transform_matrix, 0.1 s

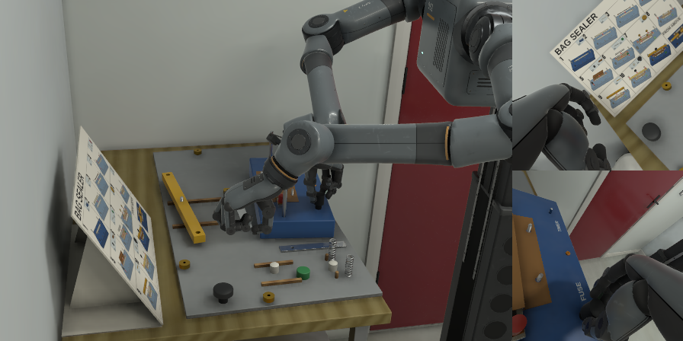R 368 40 102, 0 0 -100, -72 -69 0, 28, tips 17 25 124, 26 69 125, 6 69 124, -13 40 66. L 560 402 208, -1 0 -100, -100 0 1, 14, tips 17 -25 107, 26 -67 109, 6 -43 75, -13 -40 66. Base. Camera 591 1430 840, -4 -90 -44, -100 3 3
right matrix: 0.694 -0.720 -0.002 0.368 -0.720 -0.694 0.004 0.040 -0.004 -0.001 -1.000 0.102; gripper: 0.028; thumb: 0.017 0.025 0.124; index: 0.026 0.069 0.125; middle: 0.006 0.069 0.124; ring: -0.013 0.040 0.066
left matrix: -0.003 -1.000 -0.008 0.560 -1.000 0.003 -0.004 0.402 0.004 0.008 -1.000 0.208; gripper: 0.014; thumb: 0.017 -0.025 0.107; index: 0.026 -0.067 0.109; middle: 0.006 -0.043 0.075; ring: -0.013 -0.040 0.066
base: 0.000 0.000 0.000

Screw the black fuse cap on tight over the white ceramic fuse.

right matrix: 0.692 -0.722 0.000 0.368 -0.722 -0.692 0.002 0.040 -0.001 -0.001 -1.000 0.102; gripper: 0.027; index: 0.026 0.067 0.125; middle: 0.006 0.068 0.124
left matrix: -0.003 -1.000 -0.008 0.560 -1.000 0.003 -0.003 0.402 0.003 0.008 -1.000 0.208; thumb: 0.017 -0.024 0.107; middle: 0.006 -0.043 0.074
